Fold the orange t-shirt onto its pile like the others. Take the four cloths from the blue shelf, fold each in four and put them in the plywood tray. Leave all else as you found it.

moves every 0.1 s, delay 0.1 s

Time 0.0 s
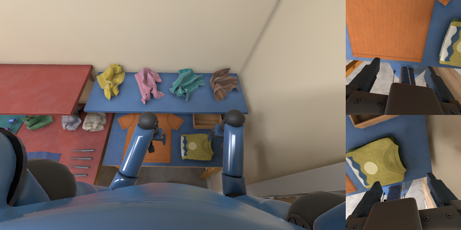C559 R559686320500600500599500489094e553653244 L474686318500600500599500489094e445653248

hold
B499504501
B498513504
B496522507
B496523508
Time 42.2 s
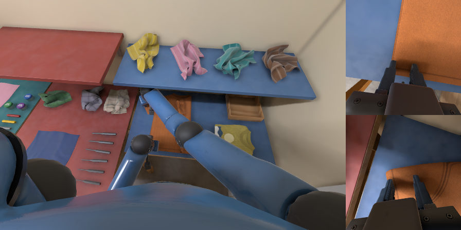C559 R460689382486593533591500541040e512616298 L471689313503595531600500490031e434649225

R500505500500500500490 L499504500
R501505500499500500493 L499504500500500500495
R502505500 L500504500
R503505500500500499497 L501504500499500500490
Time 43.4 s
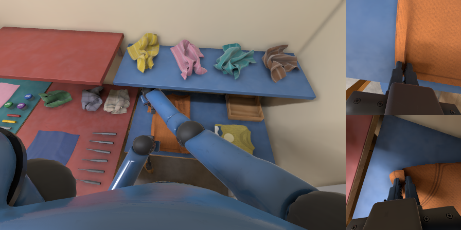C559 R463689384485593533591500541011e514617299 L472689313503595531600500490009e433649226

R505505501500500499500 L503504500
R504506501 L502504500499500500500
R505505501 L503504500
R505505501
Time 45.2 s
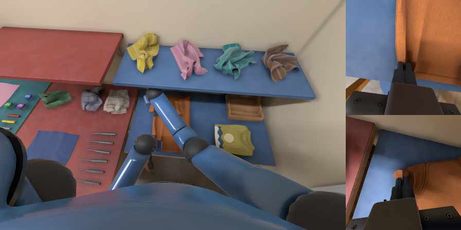C559 R468681383482585551594500533003e522633285 L475687313503595531599500490004e433650228

R508493498505504501500 L502496500
R510494498503504501500 L503497499
R512494498502504501500 L503497499
R513495498502504500500 L504496500
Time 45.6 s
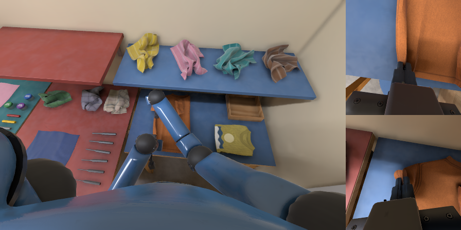C559 R471678382483581557596500528003e524636281 L476685312503595531599500490004e433650229

R514495498502504500500 L505497500
R516496498502504500500 L505497499
R516496498501504500500 L505497499
R516497498501504500500 L505498500
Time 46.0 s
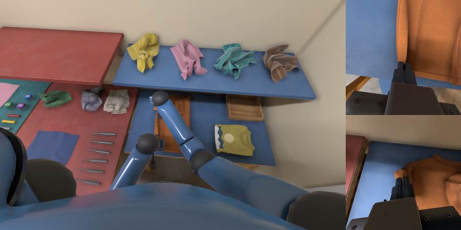C559 R478676381487579560598499522003e528640277 L478684312503595531599500490004e433650231

R515498498502504501500 L505499500
R515499498502505501500 L505499499
R514499498500505500500 L505500499
R514501498498504499500 L504500499
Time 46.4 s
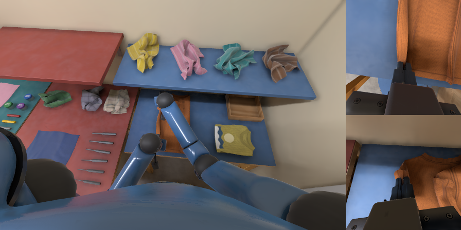C559 R484675380490577563599500516003e530642275 L480683312503595531599500490004e433651232

R514502498497505500500 L504500499
R514503498497505500500 L505501500
R513504498497505499500 L505501500
R513504498497505500500 L504501499
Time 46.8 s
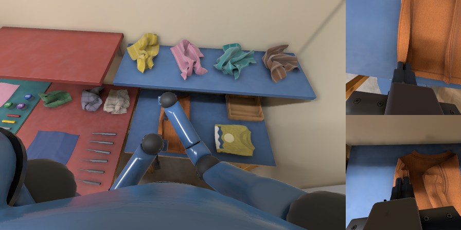C559 R491676379495580560600500508003e532642275 L482684312503595531599500490004e434651233

R513505498498504500500 L504501499
R512506498498504499500 L504501499
R510505499497505500500 L504501499
R509505499497505500500 L504502500
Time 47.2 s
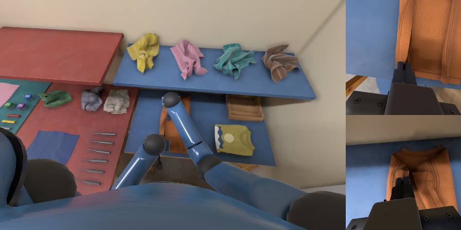C559 R497678378499582557600500502003e533643275 L484684312503595531599500490004e434651234

R509506498 L503502500
R508506499 L503502499
R507507499 L503503499
R506508498 L503503500
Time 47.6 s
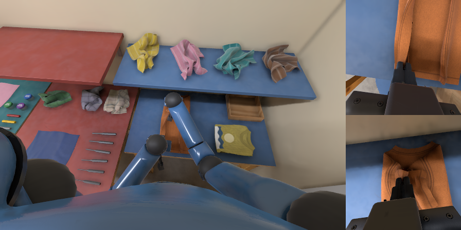C559 R500681378501583555600500498003e535643274 L485685311503595531599500490004e434651235

R505508499 L503503500
R504507500 L503503500
R502505499 L502502500
R501502499
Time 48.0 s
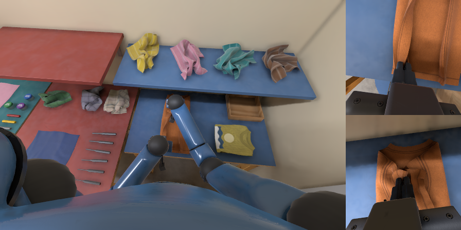C559 R502684377501583555600500498003e536644273 L487686311503595531599500490004e434651235

hold
hold
R500500500500500500510 L500500500500501500508
hold
hold
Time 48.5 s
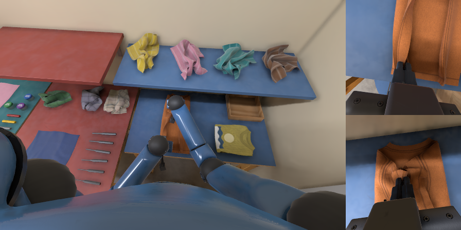C559 R502685377501583555600500498003e536644273 L487687312504595531599500489004e434651235

hold
hold
R500499500
hold
hold
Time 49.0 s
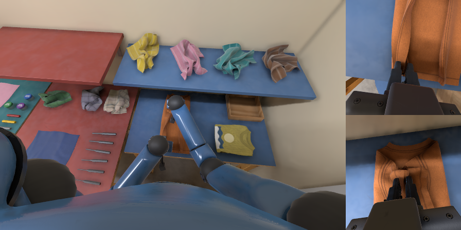C559 R502685377501583555600500498013e536644273 L487687312504595531599500489012e434651235

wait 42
R500500500500500500513 L500500499500500500511
hold
L500500500
hold
hold
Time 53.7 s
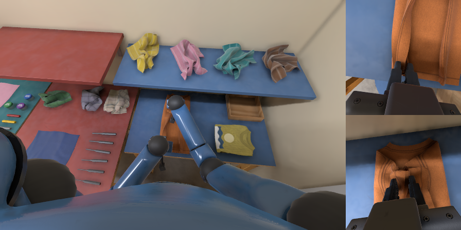C559 R502685377501583555600500498026e536644273 L487687311504595531599500489024e434651235

hold
R500500500500500500514 L500500500500500500513
hold
hold
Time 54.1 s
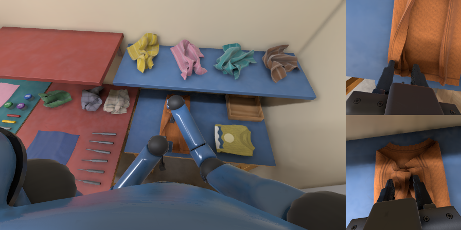C559 R502685377501583555600500498040e536644273 L487687311504595531599500489036e434651235

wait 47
R500497499501500500500 L502499500
R501492498503500500500 L505499499
R501488496505500500500 L508500499
R501486494505500500500 L511500498
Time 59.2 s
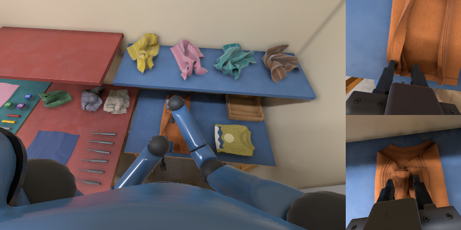C559 R503682376501581559600500498040e537645270 L489687311504595531599500489036e434652236

R503486492503499501500 L512499498
R507490489500497500500 L510499499
R513494485498496500500 L506496500
R518495481497496500500 L502490500
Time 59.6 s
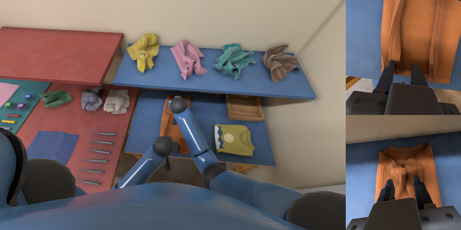C559 R505677372499580560600500501040e538647267 L493686311504595531599500489036e435652239

R522495477497496500500 L499486500
R524495474497495500500 L499484500
R524496472497495499500 L498487500500503501500
R523497471498496499500 L496491500500510501500
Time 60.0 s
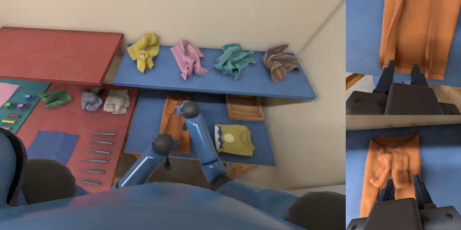C559 R516675360495583556600500509040e546651256 L492680311504595531599500487036e437652240

R520498471498496500500 L493494501501516501500
R516499472497496500500 L490495501501517502500
R511499474497493498500 L488496501501517502500
R507500474496488496500 L487496501501517501500
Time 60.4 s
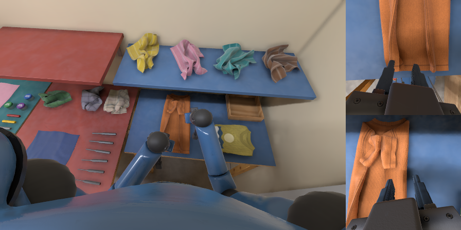C559 R523674349492585553599500516040e550653247 L489678311509595530594502466036e436652238

R505500474496486495500 L486497501501517501503
R504500474496485495500 L487497502501517502500
R503500473496485495500 L487498502501517502500
R502500472496485495500 L488498501501516502500
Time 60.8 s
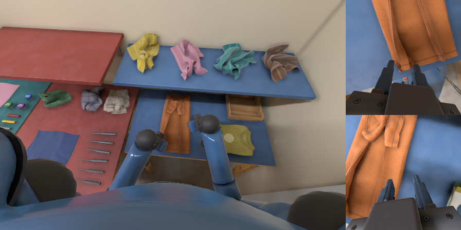C559 R525674337487588545593494537040e552653240 L483676312515595528581505442039e435651233

R501500473496485495500 L491498501501516502500
R501501475496485495500 L494499501500517501500
R501501477496484496500 L497500500500517501500
R500500479496484496500 L499500500501517502500
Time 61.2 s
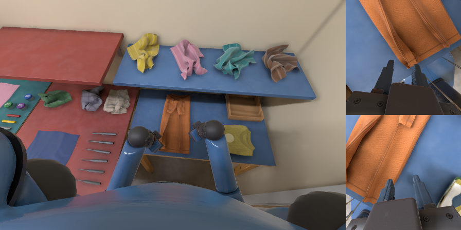C559 R526674324483592536579490561040e554653233 L479676312520595524561507421039e438651231

R499500482497485495500 L500500500501517502500
R497500484498484496500 L501501500501516502500
R496502485499483497500 L501502500501516502500
R495503486500482497500 L502502499501517502500
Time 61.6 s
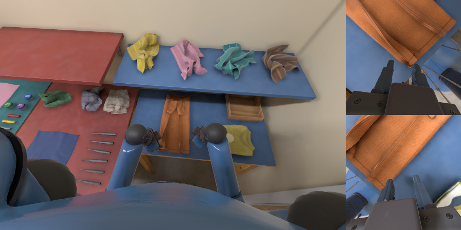C559 R525675317481594529560488579040e555653230 L480676312523595520539510408039e439651232

R494503487500482497500 L503502499501517502500
R492504488499483497500 L504502499501516502500
R491505489499483497500 L505503499502516502500
R490505491499482498500 L505503499501516502500
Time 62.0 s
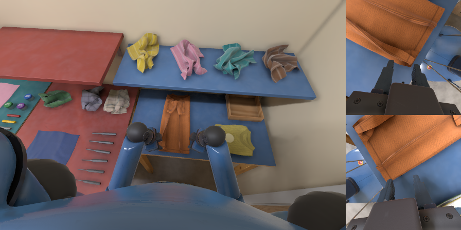C559 R521677311479595522536486592040e556653228 L481678312525596516514513402039e440652234

R489505492499482498500 L507504499501516502500
R488506494500483497500 L509505499501517502500
R490505496500487498500 L507503499501513501500
R495502498500494499500 L503501499
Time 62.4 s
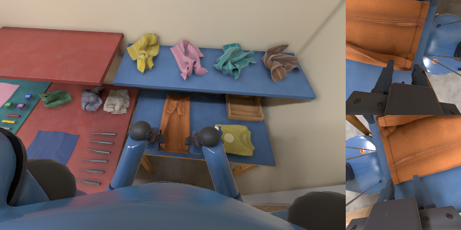C559 R517679308478596517513486598040e556653229 L484679311525596512492514401039e440652236

L501500499500501500500
hold
hold
R500502500498500499497 L500503501499500501500
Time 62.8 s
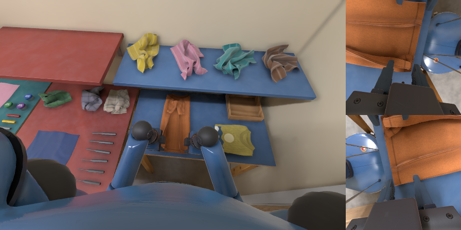C559 R516679308478596516510486598040e556653230 L485679311525596511489514402039e440652237

R499505500497500498500 L500505501498499503497
R498507501497500498500 L501506501497499503500
R498507501497500498500 L501506501497500503500
R498506501497501497500 L501506502497500503500
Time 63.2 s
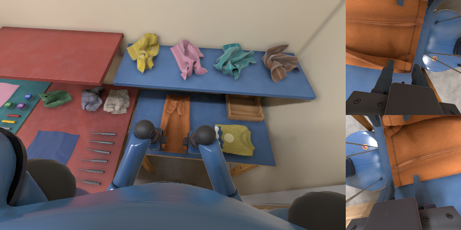C559 R515682308480597512510490599037e555653232 L485682312521597507489510401036e441653239

R498506500497501497500 L501506501498499503500
R498506500497500498500 L501507501498499503500
R498506500497500498500 L501506501498500503500
L500503501498500502497
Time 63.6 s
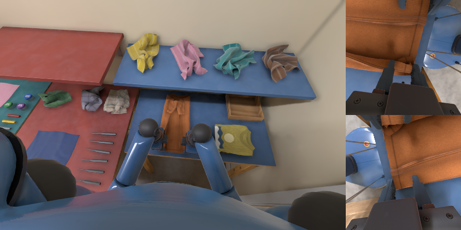C559 R514685308484599507510495599037e554653235 L486685312516599504489506401036e442653242

R500501500500500500497 L500501500499500501508
R500500500500500500500
hold
hold
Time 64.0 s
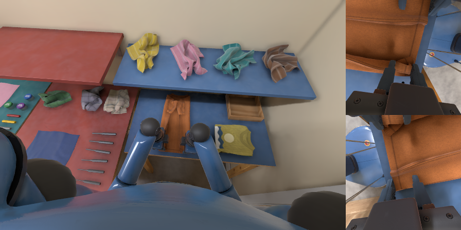C559 R514685309485599507510495599037e554653235 L486685312516599503489505401033e442653243

hold
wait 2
R500500500
R500502500 L500502500
R500503500 L500503500
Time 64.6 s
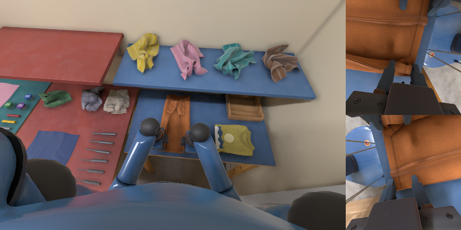C559 R514686309485599507510495599034e554653235 L486686312516599503489505401034e442653243

R500504500 L500503500
R500504500 L500503500
R500503500 L500503500
R500503500 L500503500
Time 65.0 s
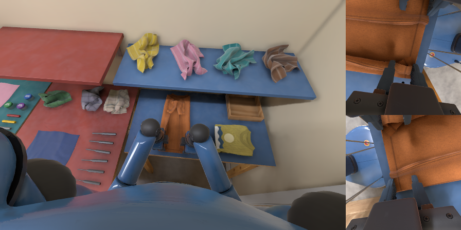C559 R514687309485599507510495599034e554653235 L486687312516599503489505401034e442653242

R500503499 L500503500
R500503500 L500503500
R500503500 L500502499
R500503500 L500502499
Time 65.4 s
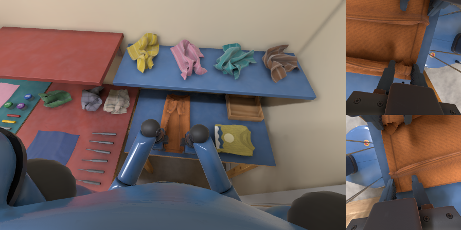C559 R514689309485599507510495599034e554653234 L486688312516599503489505401034e442653242

R500504500
R500504500 L500501500
R500504500 L500502500
R500504501500500500494 L500502501500500500494
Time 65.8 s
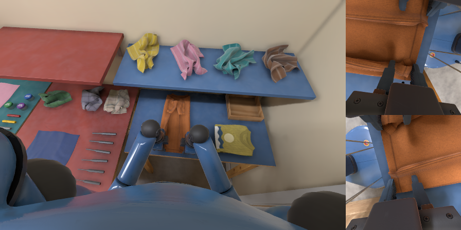C559 R514689309485599507510495599034e554653235 L486689312516599503489505401034e442653242

L500502502
R501503502500500500490 L500502503500500500490
R501504503 L500502504
R501504504500500500490 L500502504500500500490
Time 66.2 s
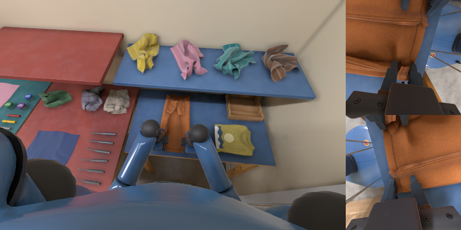C559 R514689310485599506510495599025e554653235 L486689313516599504489505401025e442653243

R500503504 L500502503
R500503504501500500490 L500503503499500500495
R501504504501500500490 L500503503
R501503503500500500497 L500503503500500500496
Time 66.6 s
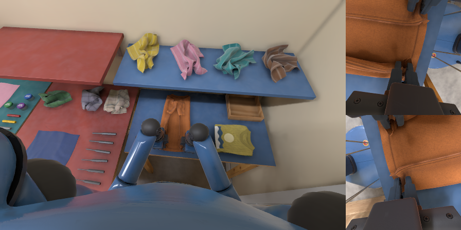C559 R515689311485599507510495599010e553653236 L486689315516599503489505401011e443653244

R500503504 L501503504
R500504504 L501502504
R501503504 L501503504
hold
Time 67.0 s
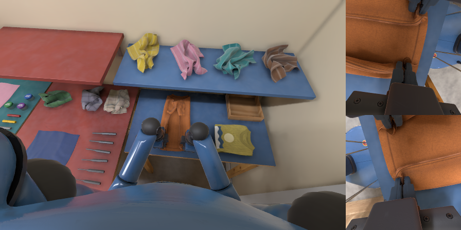C559 R515689312485599506510495599006e553653237 L486689316516599504490506401007e443653244

R500504502 L500503502
hold
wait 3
R500497503501500500500 L501496503
R501490505 L501489504
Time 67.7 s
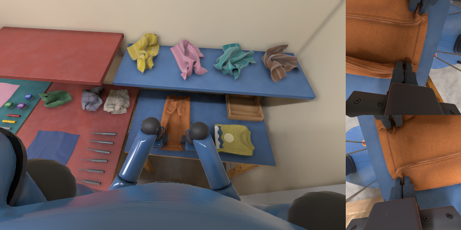C559 R515689312485599507511495599006e553653238 L486689316516599504490506401007e443653245

R501486506502500500495 L501486505501500500500
R500485505 L501485505502500499500
R500485505502500500500 L501485505
R500486506502500500500 L500486506502500500500
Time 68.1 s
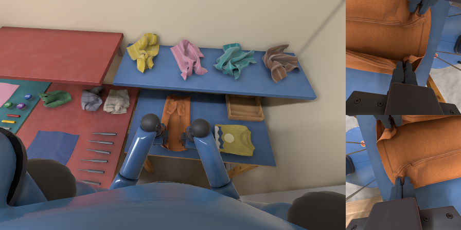C559 R515682315485598510511492599004e552653240 L486682318517598505490507401006e445653247

R501487507503500499500 L500487508503500500500
R501487509505500499500 L501487509504500500500
R501488510505500500500 L501487510505499499500
R501488511505500500500 L501488511506500499500
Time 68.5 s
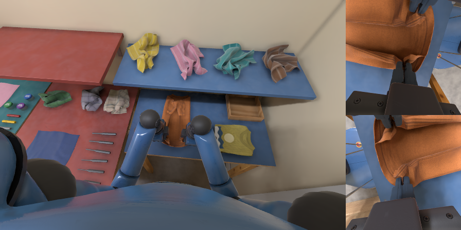C559 R515677318486598515510486598004e551653242 L487676322517598512490513401006e446653250

R501488513506500499500 L501489513506500500500
R501489514506500499500 L502489514505500500500
R501489515506500500500 L502489515505500499500
R502489516506500500500 L501489516506500499500
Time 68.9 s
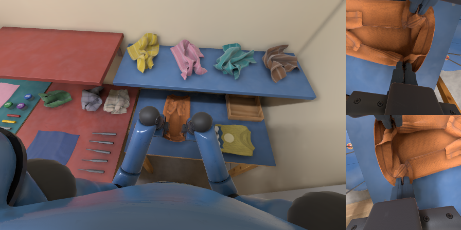C559 R516672323486596523510478597004e550653244 L487672327518597519490521403006e447653252

R502490517505500499500 L501490517506500500500
R501491516505500499500 L501491517505500500500
R501495511 L501495510503500499500
hold
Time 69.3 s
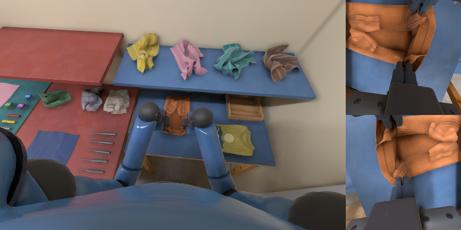C559 R516668331487594530510471595004e549652248 L488668334519595526490528405006e449653256

hold
L500499499
hold
hold
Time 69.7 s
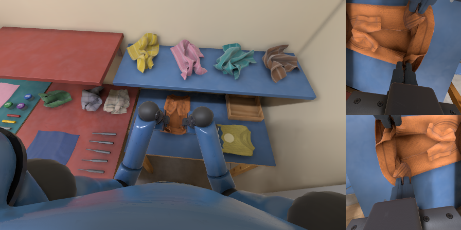C559 R517668331487594530510471595004e549652248 L488668334519595527490529405006e449653256

hold
hold
R501499509505500499500 L500500510504500500500
R503499519509500499500 L500500519508500500500
R503500522510500499500 L500500522510500499500
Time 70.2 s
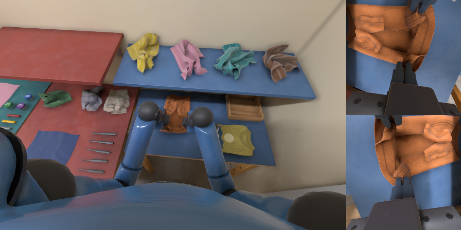C559 R517668334488593535509466594004e549652248 L488668338519593530490533406006e449653256

R503500522510500499500 L500500523510500499500
R503500522510500499500 L500500523510500499500
R504500522510501499500 L500500522510500499500
R503500522510500499500 L500500521510500499500
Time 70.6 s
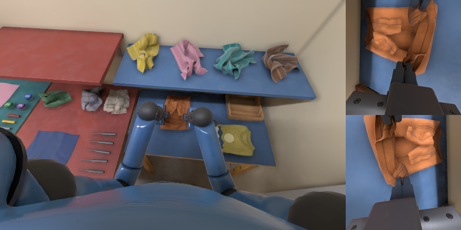C559 R518668344489587548509453588004e549652248 L488668348520588544491546412006e449653256

R503500521510500499500 L501500522510500499500
R503500521510500499500 L501501522510500499500
R503500521509500499500 L501501522509500499500
R502501522 L501502522505499500500
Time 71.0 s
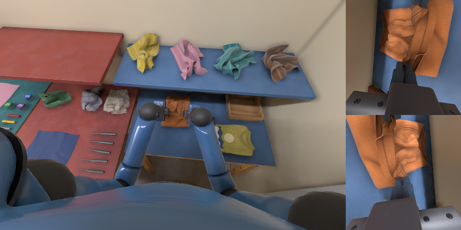C559 R520668355491579561508439579004e549652249 L488668359522579557491560420006e449653256

R502503523 L501503523
R503506524 L501505524499500500500
R503508524499500501500 L502507524
R502509523 L502509523499500500500
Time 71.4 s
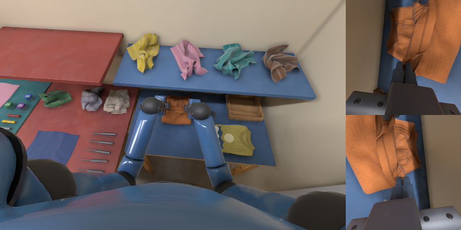C559 R521671365490579561508439579004e547651256 L489671369521579557492560421006e451652265

R502509522499500500500 L502510521
R502510519 L501510519499500500500
R502510517499500500500 L501509517499500500500
R502509515496500500500 L502509515496500501500
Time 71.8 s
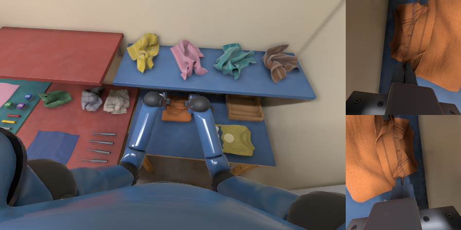C559 R522676374490580560508441580004e546649264 L490675378521580556492559419006e453650272

R501508514494500501500 L502509514494500501500
R501509512493500501500 L501509513493500501500
R500510511492500501500 L501510511492500501500
R500510510492500500500 L501509510493500500500
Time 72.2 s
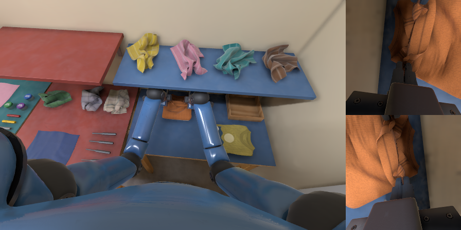C559 R522680380489585551509450586004e545645273 L490680384520586547491549414006e456646282

R500509508493500500500 L501509507493500500500
R500505504 L501505504
hold
hold
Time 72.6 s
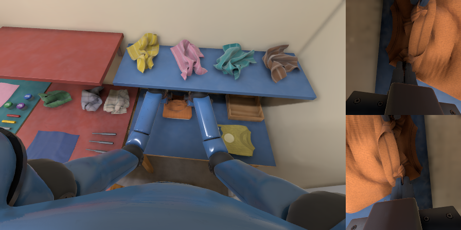C559 R522682382489588545509456589004e544643278 L491683386520589541491544411006e457644286

hold
hold
hold
hold
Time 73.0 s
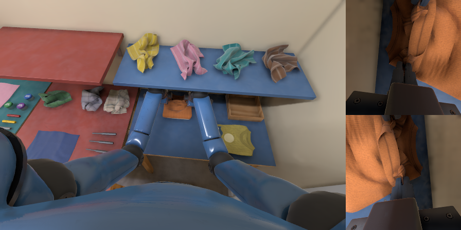C559 R522682382489588545509455589004e544643278 L491682386520589542491544411006e457644286

R500500500499500501510 L500500500499500500507
R500500500498500501523 L500500499498500501520
R500500500498500500500
R500500500498500500532 L501500500499500500534
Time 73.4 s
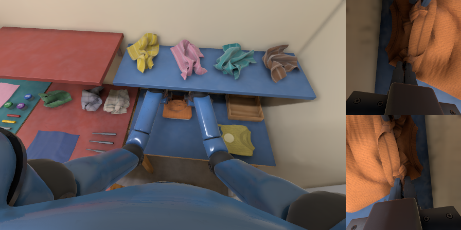C559 R522683382488589544509457590015e544643279 L491682386519590540490542410013e457644287

R500499500498500500500 L501500500498500500500
hold
R500500503 L500500503
R500501506 L501500506501500500500
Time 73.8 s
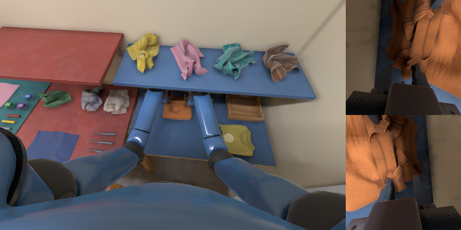C559 R522682383489590542509459591040e544642281 L491683387519590538490541409040e457643289

R501500510 L502499510
R501500513501500500500 L502500512501500500500
R501500514502500500500 L502500514501500500500
R501500514 L502500514
